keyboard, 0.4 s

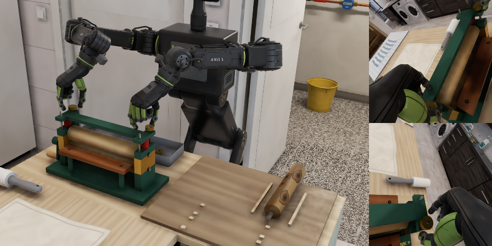R -352 572 1333, 1 100 0, -90 0 -44, 23, tips 15 20 124, 15 73 126, 7 43 74, -10 41 66, -21 39 59. L -105 571 1203, 0 100 1, 90 0 44, 22, tips 16 -21 125, 15 -73 125, 7 -43 74, -10 -40 66, -21 -39 60. Base. Camera 1648, 1 42 91, 100 -3 0

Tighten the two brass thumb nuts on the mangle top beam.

R> s1 L> d12 f1 s5 thumb -1 0 0
